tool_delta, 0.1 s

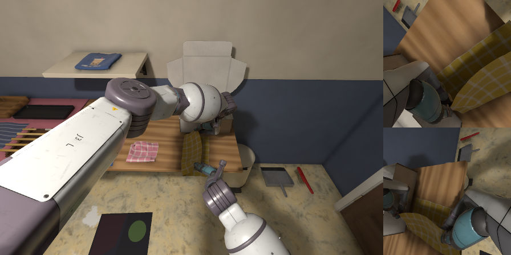R 34 654 448, -62 31 72, 68 68 29, 0, tips 21 49 154, 30 64 155, 6 60 155. L 35 654 673, -79 54 29, -59 -80 -13, 0, tips 17 -48 153, 30 -59 154, 5 -60 154. Base. Head 0 43. Camera 1503, 0 68 73, 100 0 0

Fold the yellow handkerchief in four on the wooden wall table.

R495514497501500501501t502517494i499487495m500496498 L502487500498500501500t506483495i499508497m501504498 B500500500 E499500
